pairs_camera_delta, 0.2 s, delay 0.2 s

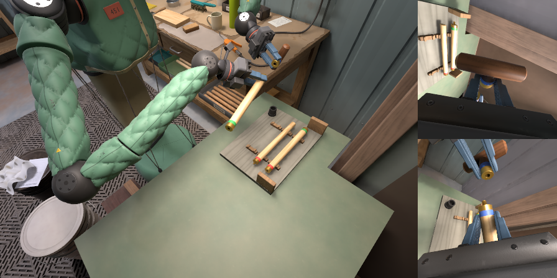R 180 -204 726, 92 13 38, 40 -28 -87, 28. L 244 -287 764, 47 83 -30, 21 -44 -88, 28. Camera 752, -9 -60 -80

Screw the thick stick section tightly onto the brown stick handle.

R: position x=+29 y=-35 z=+5 rotation rx=-1.8 ry=+1.3 rz=-1.2 grip=-28 | L: position x=+0 y=-1 z=+0 grip=-28
